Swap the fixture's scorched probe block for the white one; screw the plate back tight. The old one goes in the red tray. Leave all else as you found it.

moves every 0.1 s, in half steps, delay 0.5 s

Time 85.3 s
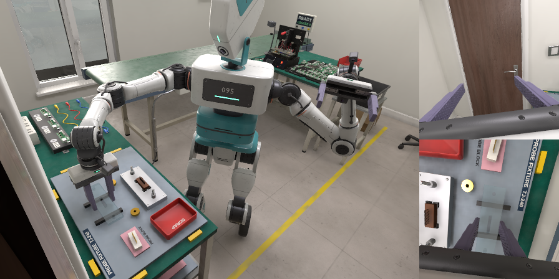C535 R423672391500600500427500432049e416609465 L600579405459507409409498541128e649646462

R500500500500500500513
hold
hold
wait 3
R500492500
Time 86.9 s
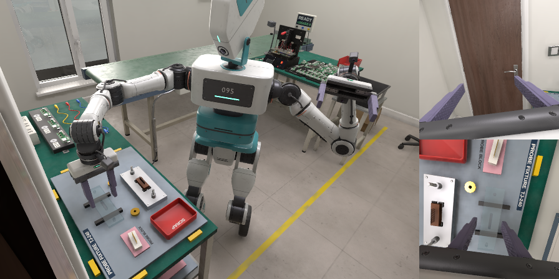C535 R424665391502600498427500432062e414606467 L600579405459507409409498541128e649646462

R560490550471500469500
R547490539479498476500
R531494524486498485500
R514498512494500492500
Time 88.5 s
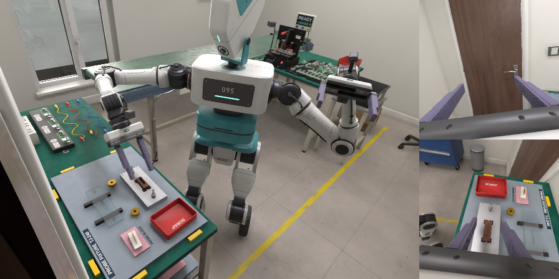C535 R451659414542579455426500432058e394612513 L600579405459507409409498541128e649646462

R500500500
hold
R500500500500500500474
hold
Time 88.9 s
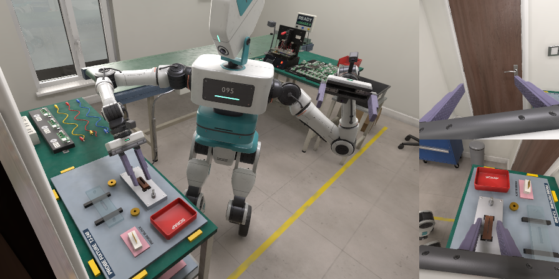C535 R451669414542579455426500432038e394614514 L600579405459507409409498541128e649646462

hold
hold
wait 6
R500496500
R500484500
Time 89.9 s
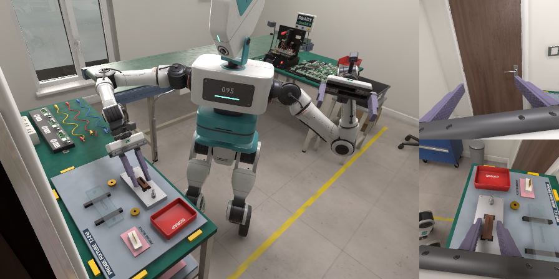C535 R451669414542579455426500432032e394614514 L600579405459507409409498541128e649646462

R502468499
R510450490
R523438477500498500500e504490462
R542454456500496500500e509494436
R560480437500496500500
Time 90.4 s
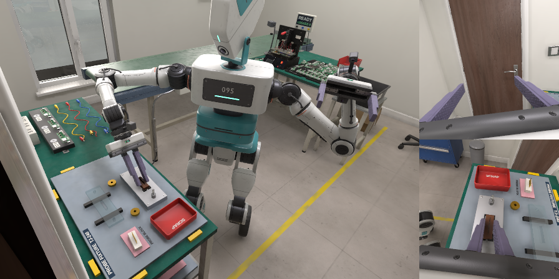C535 R451669414542579455426500432021e394614514 L600579405459507409409498541128e649646462

R570496427500496500500
R570500427500496500500
R570500427498496501500
R568500428497496500500
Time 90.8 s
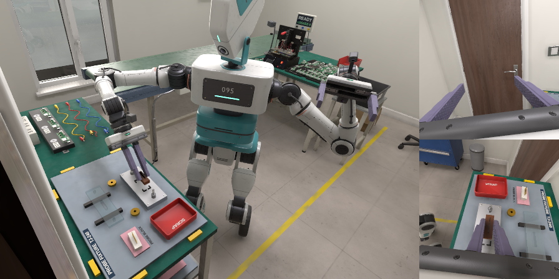C535 R453659411542579455427500432021e394613510 L600579405459507409409498541128e649646462

R564508432497496500500
R555518440
R532528463500498500500
R510532487
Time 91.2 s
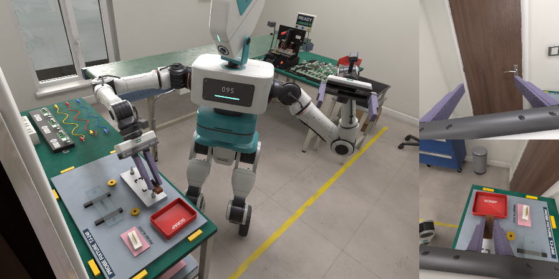C535 R468656396543579457429501429021e400614489 L600579405459507409409498541128e649646462

R500522497
hold
hold
hold
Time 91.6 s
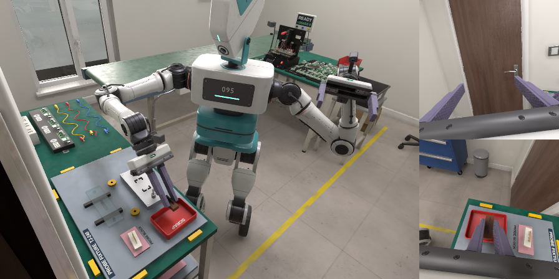C535 R482658381544579458431500427021e411616471 L600579405459507409409498540128e649646462

R501510504500502500500
R502522506e495502506
R502536506499502498500
R500542503
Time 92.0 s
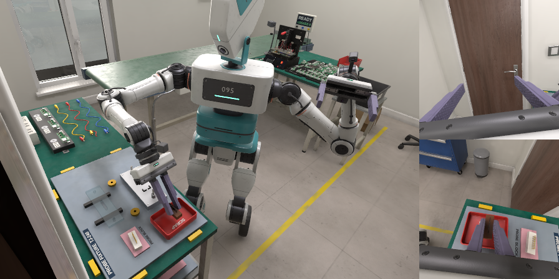C535 R484663379545579459432500427021e413618470 L600579405459507409409498541128e649646462

R498536501
R500524500
R500514500
hold
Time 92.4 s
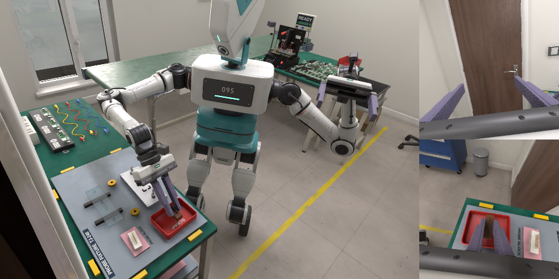C535 R484666380544579458431500428021e412619470 L600579405459507409409498541128e649646462

hold
R500500500501500502517
hold
hold
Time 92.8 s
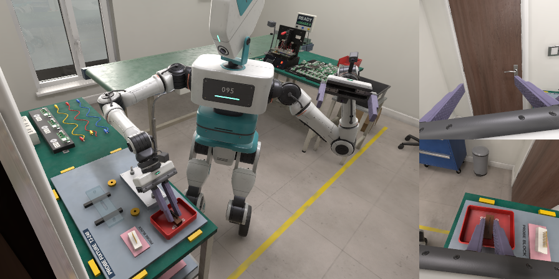C535 R484673381545579458431500428021e412622472 L600579405459507409409498541128e649646462

hold
R500496500
R500482500
R498464497
R485448486499504498500
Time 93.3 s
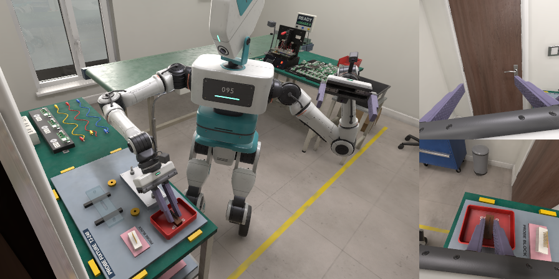C535 R484673380544579458431500428025e412622471 L600579405459507409409498541128e649646462

R467442473498508497500
R442460454496512498500
R427486437496514498500
R421498432498516497500
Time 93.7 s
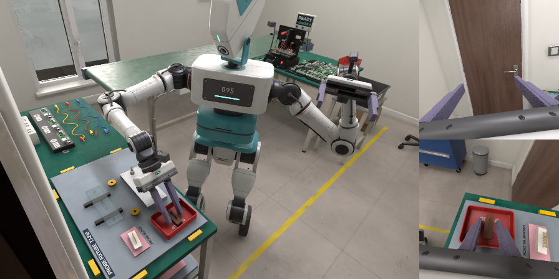C535 R484672380544579458431500428038e412621471 L600579405459507409409498541128e649646462

R424500437496516495500
R439500449496514498500
R457500463497510500500
R477498480
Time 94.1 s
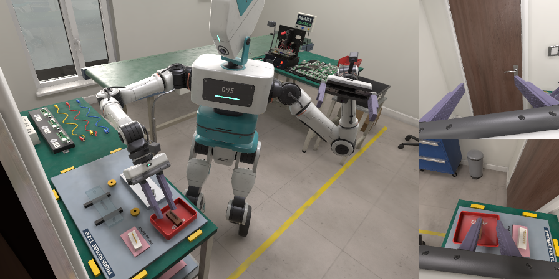C535 R476661374543578454427500432038e412617471 L600579405459507409409498541128e649646462

R494498495498502501500
hold
R500500500
R500504500
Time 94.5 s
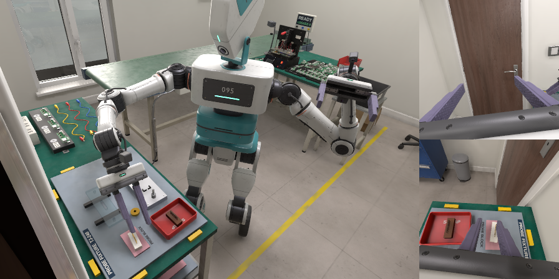C535 R460661361540576448420501440038e414618468 L600579405459507409409498541128e649646462

R500514500
R500524500
R499538498
R500546500
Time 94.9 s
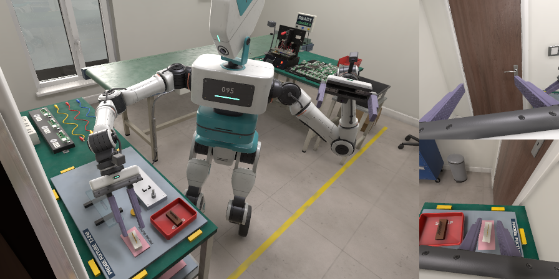C535 R458660358538575446418500442038e415618467 L600579405459507409409498541128e649646462

R500542500
R500530500
R500516500
hold
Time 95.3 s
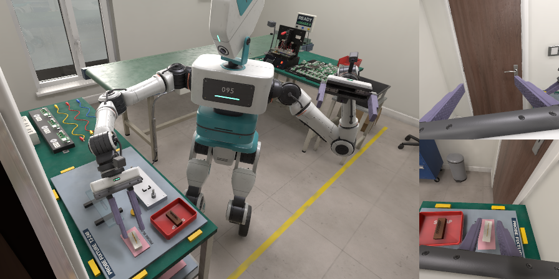C535 R457663358538575446418500442038e415619467 L600579405459507409409498541128e649646462

R500500500
hold
R500500500500500500474
hold
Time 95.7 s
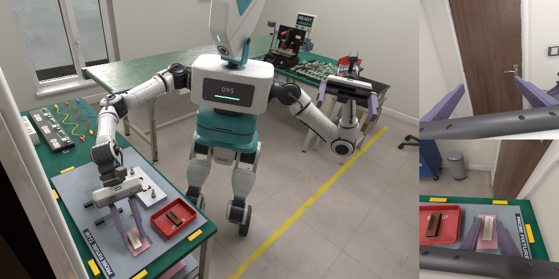C535 R457672358538575446418500442038e415623468 L600579405459507409409498541128e649646462

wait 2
R500498500
R500484500
R500464503
R498440511
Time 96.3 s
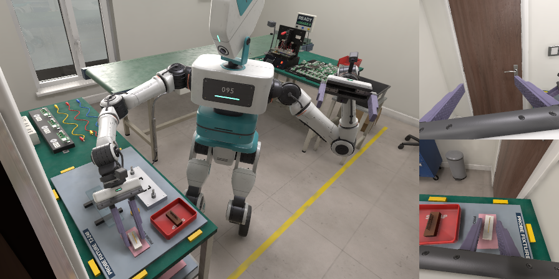C535 R457673358538575446418500442025e416623468 L600579405459507409409498541128e649646462

R497426525500498500500
R494442558500496500500
R492470586500494500500e448484567
R489488598500492497500e446488581
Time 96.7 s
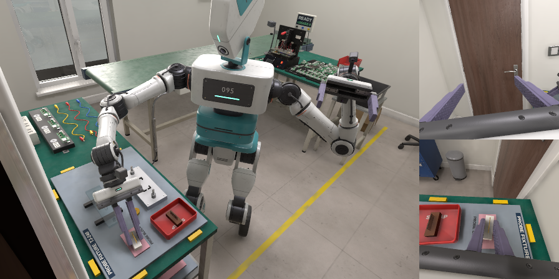C535 R457671358538575446418500442021e415623468 L600579405459507409409498541128e649646462

R489498604502492499500e452496586
R490504606502492499500e459498589
R490502603502490499500
R490502603502490499500
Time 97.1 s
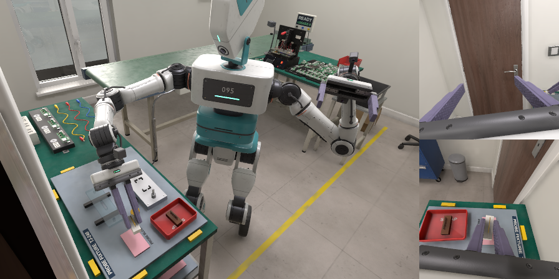C535 R457658365538575446419499441021e410617473 L600579405459507409409498541128e649646462

R489506601502492499500
R491524587502494499500
R494542565502494499500
R497546535
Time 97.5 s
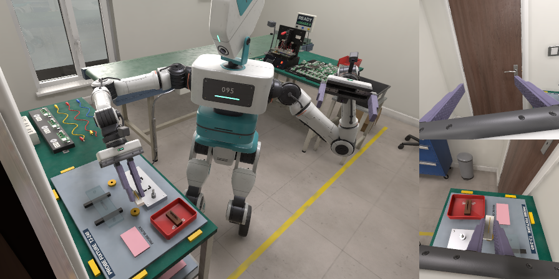C535 R454656387541575448422499438021e399615492 L600579405459507409409498541128e649646462

R500540513
R500524503
hold
hold
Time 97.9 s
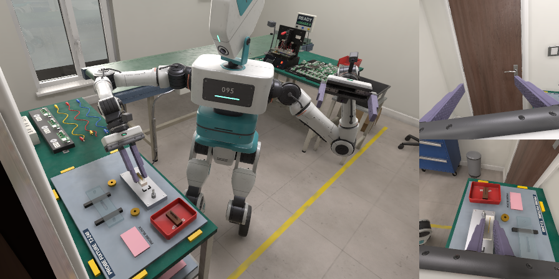C535 R452659409544575450425500434021e394613512 L600579405459507409409498541128e649646462

hold
R500504500
R500510500
R500514500
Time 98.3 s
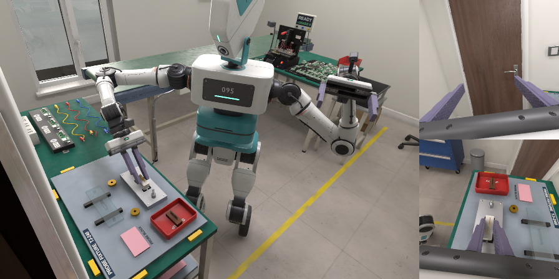C535 R452667413545575452427500432021e394614516 L600579405459507409409498541128e649646462

R500512500
R500508500
hold
hold
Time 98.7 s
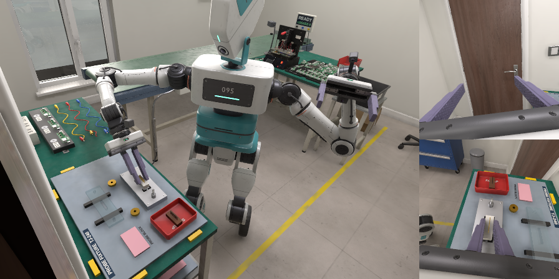C535 R451667414545575452427500432021e394614516 L600579405459507409409498541128e649646462

R500502500500500500540
R500502500500500500540
R500502500500500500540
R500502500500500500539
hold
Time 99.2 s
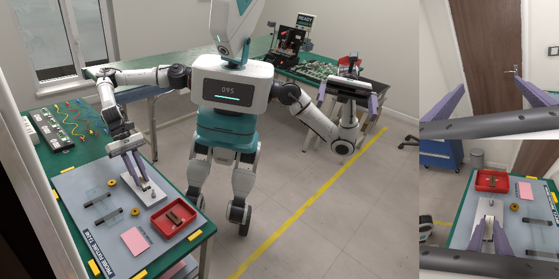C535 R451669413545575452426500432021e394614516 L600579405459507409409498541128e649646462

hold
R500498500
R500486500
R499470498501500502500
R488456487509500508500
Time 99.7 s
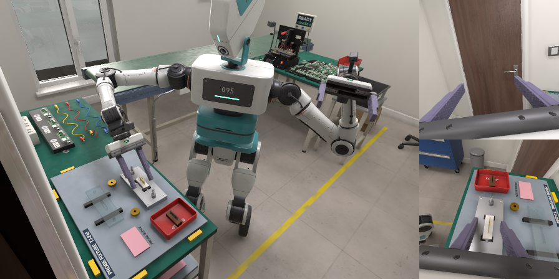C535 R451669413545575452426500432061e394614516 L600579405459507409409498541128e649646462

R472454473516500515500
R455474461524500522500
R444498452529500528500e522488393
R439508449533500533500
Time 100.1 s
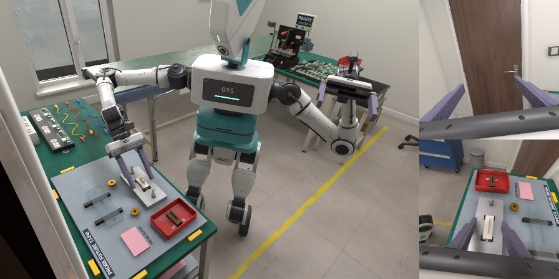C535 R451668413545575452427500432064e394614516 L600579405459507409409498541128e649646462

R437508447533500533500
R437510450534500532500
R438510452531500531500
R449506459526500528500
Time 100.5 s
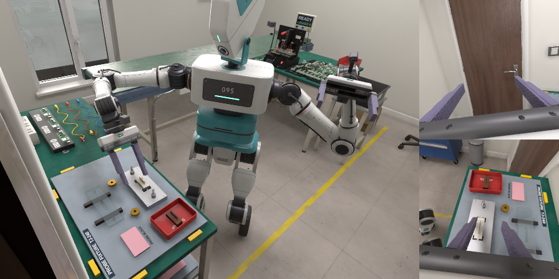C535 R445660408537584461427500432064e395614505 L600579405459507409409498541128e649646462

R463504471519500521500
R478502484510500513500
hold
hold
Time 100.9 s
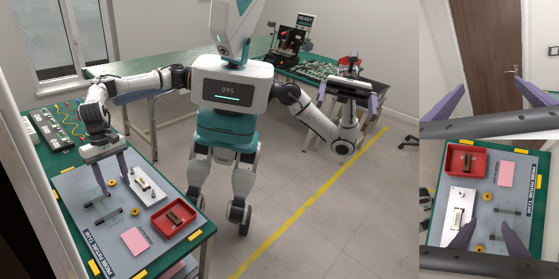C535 R432662397516598485427501432064e405609479 L600579405460507409409498540128e649646462

hold
R500514497
R499526498
R500540500
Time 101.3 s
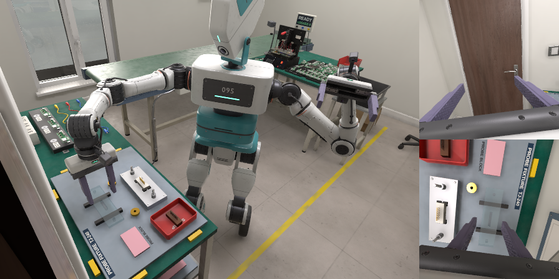C535 R424662391501600500427501432064e416605464 L600579405459507409409498540128e649646462

R500548500
R500542500
R500530500
R500514500
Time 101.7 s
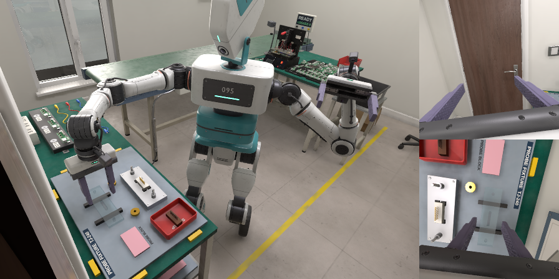C535 R423663390500600500427500432064e416606464 L600579405459507409409498541128e649646462

R500504500
hold
hold
R500500500500500500476
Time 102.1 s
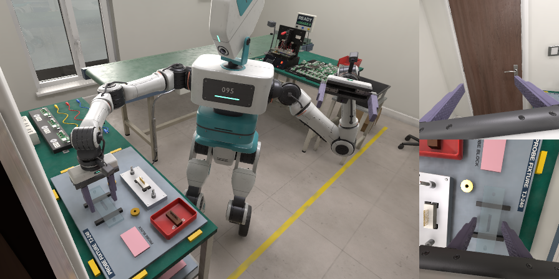C535 R423673390500600500427500432064e416610465 L600579405459507409409498541128e649646462

hold
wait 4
R500498500
R500484500
R503464500
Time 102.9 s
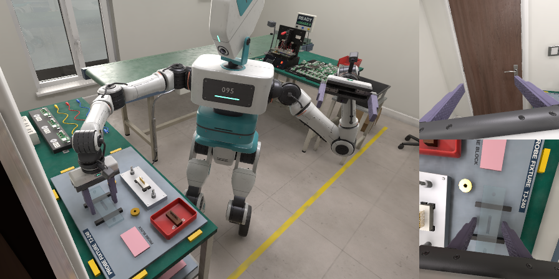C535 R423674390500600500427500432064e416611465 L600579405459507409409498541128e649646462

R508438507
R516424515
R538440537
R561466557
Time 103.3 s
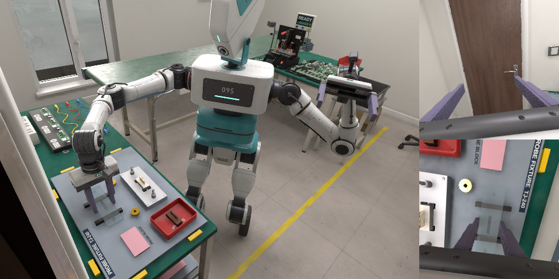C535 R423674390500600500427500432049e416611465 L600579405459507409409498541128e649646462

R571486567
R573496570
R573504570
R567508562
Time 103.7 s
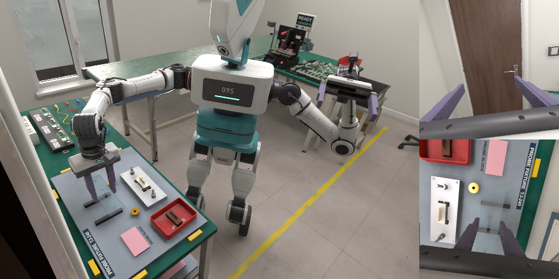C535 R426661393500600499427500432049e415606466 L600579405459507409409498541128e649646462

R546518541
R522528519
R508522507
hold
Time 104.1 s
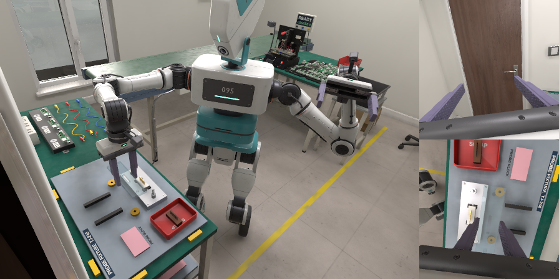C535 R442658407499600499427499432049e409605473 L600579405459507409409498541128e649646462

hold
hold
R500500497
R500502497
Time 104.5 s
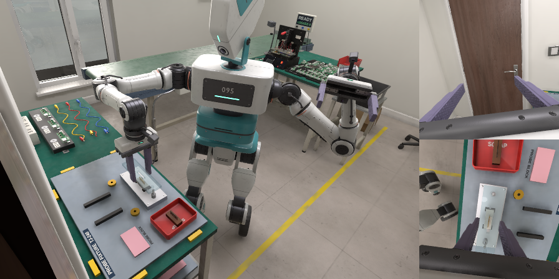C535 R450662415500600500427500432049e407607475 L600579405459507409409498541128e649646462

R502506499
R500512500
R500514500
R500516500
R500512500
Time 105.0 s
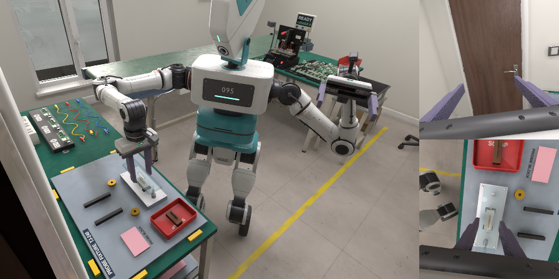C535 R450662415500600500427500432049e407608475 L600579405459507409409498541128e649646462

R500510500
R500506500
hold
hold
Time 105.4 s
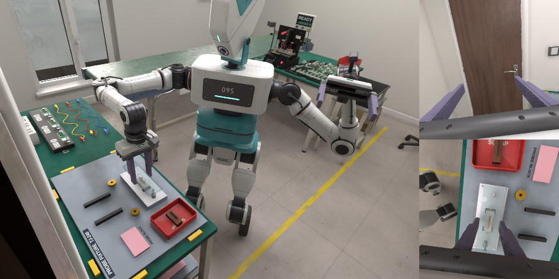C535 R450665415500600500427500432049e407609475 L600579405459507409409498541128e649646462

R500504503
hold
R501502504
R501498504
